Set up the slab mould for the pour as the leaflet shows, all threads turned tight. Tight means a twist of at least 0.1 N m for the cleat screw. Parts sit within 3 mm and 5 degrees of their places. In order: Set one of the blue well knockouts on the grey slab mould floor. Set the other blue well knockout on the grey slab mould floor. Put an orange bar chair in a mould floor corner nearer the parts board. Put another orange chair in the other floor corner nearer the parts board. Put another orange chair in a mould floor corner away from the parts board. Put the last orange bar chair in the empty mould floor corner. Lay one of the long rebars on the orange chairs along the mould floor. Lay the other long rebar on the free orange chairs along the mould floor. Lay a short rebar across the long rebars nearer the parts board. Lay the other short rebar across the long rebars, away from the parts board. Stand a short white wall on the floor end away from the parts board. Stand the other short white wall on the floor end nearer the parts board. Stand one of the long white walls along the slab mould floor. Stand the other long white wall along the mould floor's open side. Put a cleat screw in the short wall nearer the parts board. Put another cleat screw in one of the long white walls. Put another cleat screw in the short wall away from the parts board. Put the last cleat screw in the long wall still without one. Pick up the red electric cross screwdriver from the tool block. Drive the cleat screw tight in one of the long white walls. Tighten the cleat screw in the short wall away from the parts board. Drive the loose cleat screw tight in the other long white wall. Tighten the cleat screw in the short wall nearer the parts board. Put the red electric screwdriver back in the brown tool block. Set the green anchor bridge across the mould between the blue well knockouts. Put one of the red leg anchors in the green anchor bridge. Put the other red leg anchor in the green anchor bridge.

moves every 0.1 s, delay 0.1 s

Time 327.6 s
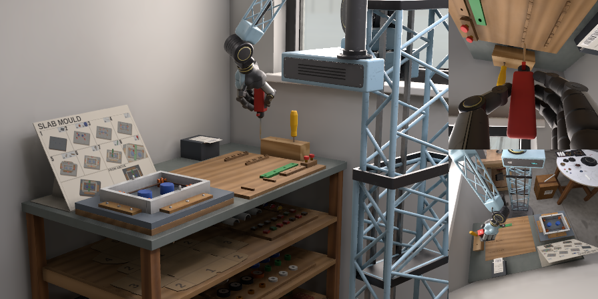C513 R537612921533578554414501551036t500470675i530527678m500529678r470525678e580466862

R526497548501508500500e514511508
R525498547501508500500e513513508
R525499544500508500500e512515509
R520504535500506500500
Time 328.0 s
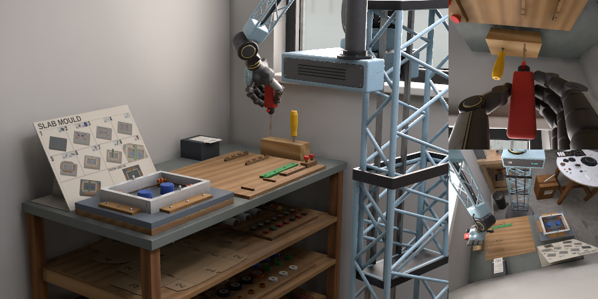C513 R546612938539577550420501560036t500470675i530527678m500529678r470525678e584470865

R514508524501503500500
R506507511
R501502503
hold
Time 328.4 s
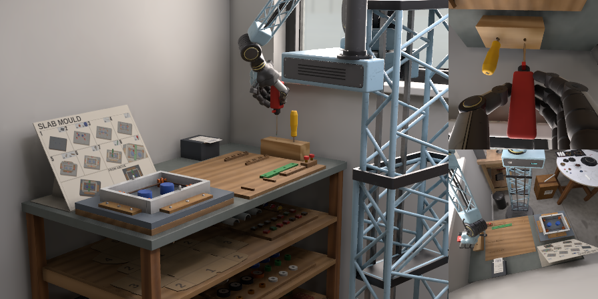C513 R551614947541577548423501564036t500470675i530527678m500529678r470525678e586476867

hold
hold
hold
R499504499
R499508498
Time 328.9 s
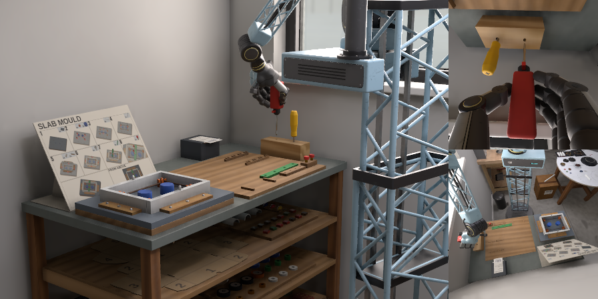C513 R551614947541577549423501563036t500470675i530527678m500529678r470525678e586476867

R500510499
R501507501
R502506501500500501500
R501506501
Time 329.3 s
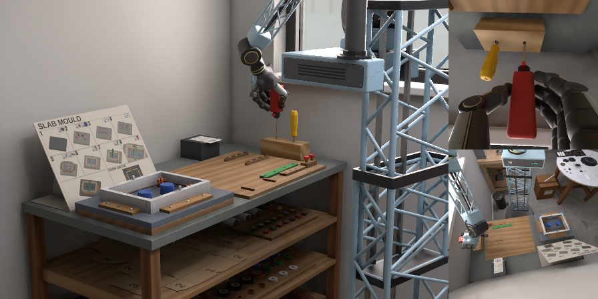C513 R551618947541577549423501563036t500470675i530527678m500529678r470525678e585478868

R501504500
hold
hold
hold
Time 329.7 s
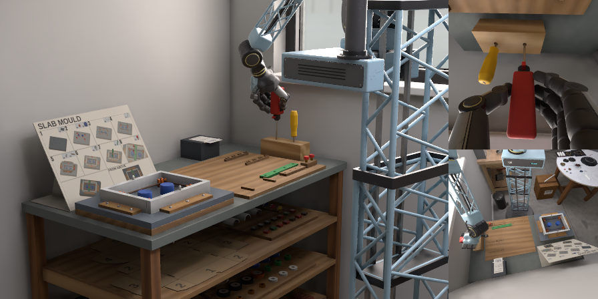C513 R551620947540578549423500563036t500470675i530527678m500529678r470525678e585479869

R500510500e502510504
R500522500
R500529499
R499526500500500500500
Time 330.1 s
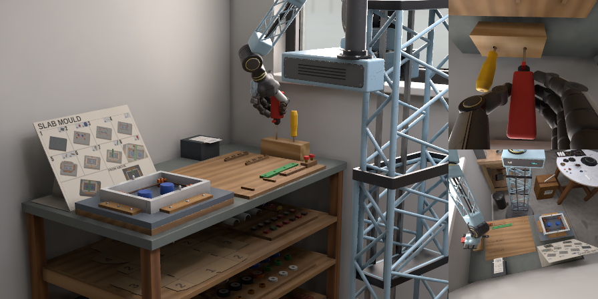C513 R551626947540578548423500564036t500470675i530527678m500529678r470525678e586483870

R499520499
R500514499
R500506500
hold
